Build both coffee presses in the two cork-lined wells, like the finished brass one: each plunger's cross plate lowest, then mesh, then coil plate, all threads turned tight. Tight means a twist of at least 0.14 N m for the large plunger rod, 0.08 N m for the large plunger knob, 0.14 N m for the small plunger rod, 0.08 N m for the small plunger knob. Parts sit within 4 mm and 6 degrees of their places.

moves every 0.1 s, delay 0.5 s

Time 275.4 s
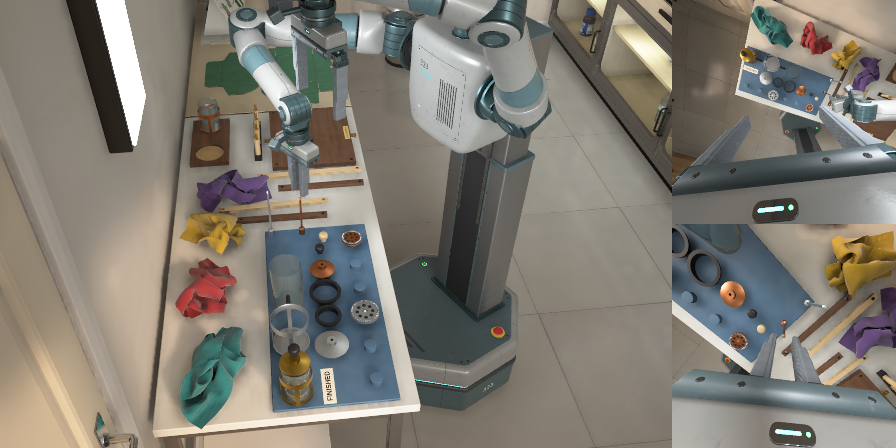C541 R470803623500600500432500573028e435715698 L490685551500600500444500583128e573637549

R501519500
R501511500
R501506500500500500472
hold
hold
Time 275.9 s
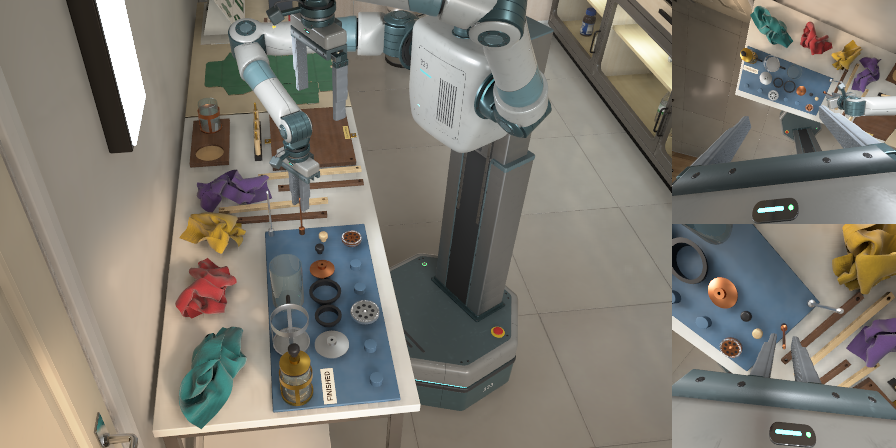C541 R470818623500600501432500573028e435724695 L489685551500600500444500583128e573637549

hold
R501498500
R503489500499497500500
R508478498499492500500
R523469493500476500500
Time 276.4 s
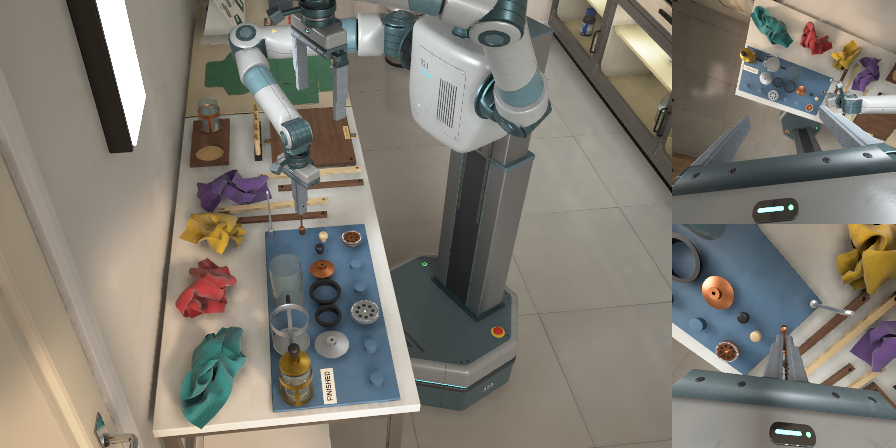C541 R470821623500600501432500573005e435726695 L490685551500600500444500583128e573637549

R540466488500460500500
R553469484500446500500
R559474481500439500500e509479447
R561481481500436500500
R560487481500436500500
R555496484500442500500
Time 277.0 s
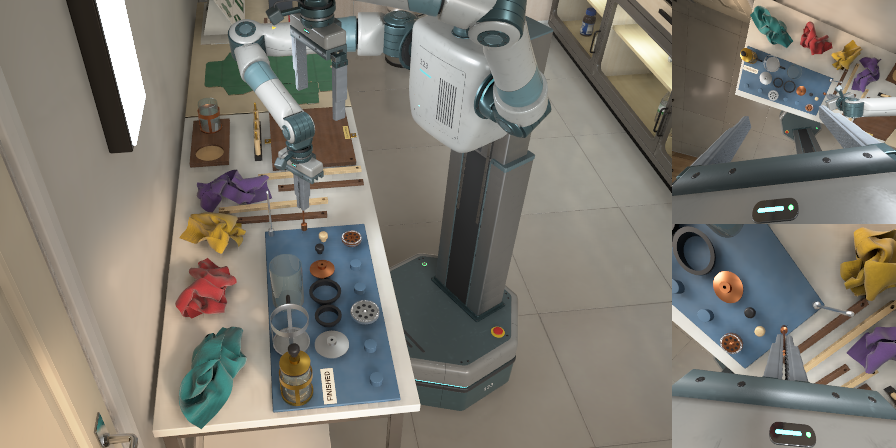C541 R474815622500600500423500563005e435723694 L489685551500600500444500583128e573637549

R547504487500451500500
R533511491500466500500
R520514495500480500500
R509511498
hold
